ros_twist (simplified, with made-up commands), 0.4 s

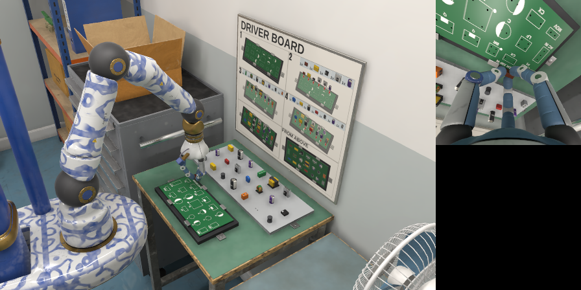R 433 124 52, 1 1 -100, -18 98 0, 8, tips 0 -13 146, 10 5 147, -11 5 147. Base. Camera 92 -901 879, 32 77 -55, 92 -38 -1

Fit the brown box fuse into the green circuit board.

twist: {linear: {x: -0.043, y: 0.056, z: -0.027}, angular: {x: -0.02, y: 0.00, z: 0.00}}
gripper: {position: 0.000}
thumb: {thumb_x: 0.000, thumb_y: 0.000, thumb_z: 0.000}
index: {index_x: 0.000, index_y: 0.000, index_z: 0.000}
middle: {middle_x: 0.000, middle_y: 0.000, middle_z: 0.000}
cmd_vel: {linear: {x: 0.000, y: 0.000}, angular: {z: 0.000}}
